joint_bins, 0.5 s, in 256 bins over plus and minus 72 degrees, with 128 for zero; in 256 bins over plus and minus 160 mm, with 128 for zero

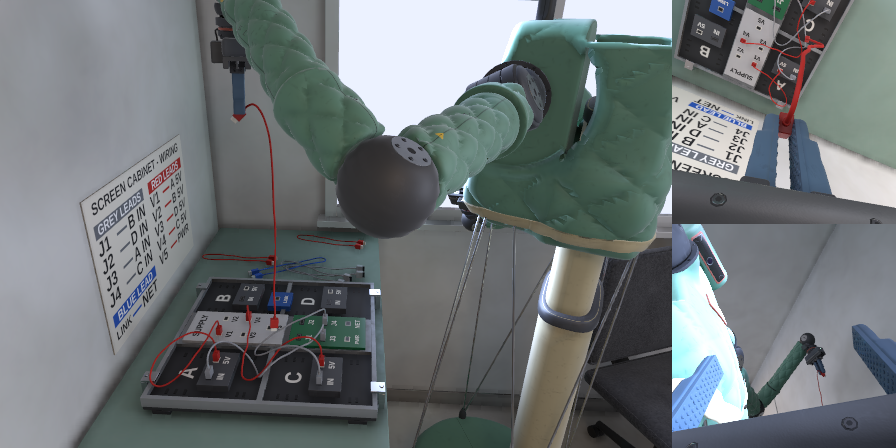R joints -44 29 -11 131 -8 76 58, 245 -189 1178, 20 47 86, 98 -15 -14, 110. L joints 150 93 -121 123 103 -115 -108, 486 565 1490, 3 2 -100, -62 79 -1, 11. Torso joints 932. Base. Camera -108 1272 1664, 44 -80 -41, -88 -48 1

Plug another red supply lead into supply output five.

128 128 128 127 128 129 128 255 105 130 150 126 128 127 130 0 131 128 128 128
